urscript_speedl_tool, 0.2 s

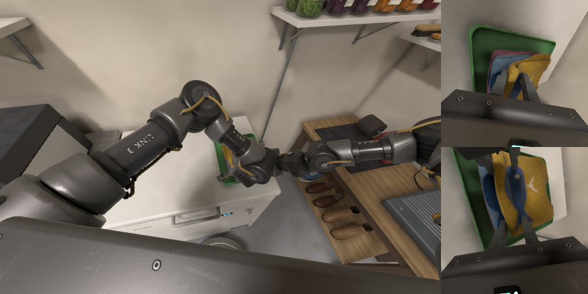R 180 596 378, -41 75 52, -16 -62 77, 31. L 72 595 357, -5 79 61, -15 -61 78, 31. Base. Camera 671, 0 79 62, 100 0 0

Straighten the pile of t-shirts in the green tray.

speedl(in_tool([0.001, -0.002, -0.033, 0.08, 0.00, 0.02]), a=5) # right
rq_move(184) # right
speedl(in_tool([-0.002, 0.001, -0.034, 0.05, -0.02, -0.01]), a=5) # left
rq_move(184) # left
set_base([0.000, 0.000, 0.00])
